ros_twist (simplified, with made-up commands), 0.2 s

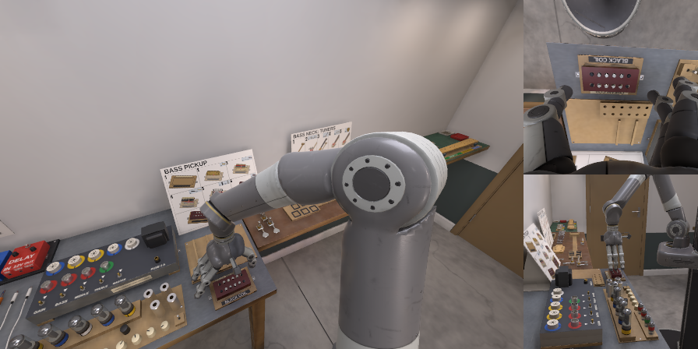R 398 242 82, -4 1 -100, -38 93 2, 134, tips 0 -80 176, 30 109 169, 0 77 178, -30 109 169. Base. Camera 28 153 745, 81 -4 -58, -5 -100 0

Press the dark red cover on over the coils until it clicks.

twist: {linear: {x: 0.033, y: 0.017, z: 0.130}, angular: {x: 0.00, y: 0.00, z: 0.00}}
gripper: {position: 0.134}
thumb: {thumb_x: 0.000, thumb_y: 0.000, thumb_z: 0.000}
index: {index_x: 0.000, index_y: 0.047, index_z: -0.035}
middle: {middle_x: 0.000, middle_y: 0.000, middle_z: 0.000}
ring: {ring_x: 0.000, ring_y: 0.047, ring_z: -0.035}
cmd_vel: {linear: {x: 0.000, y: 0.000}, angular: {z: 0.00}}
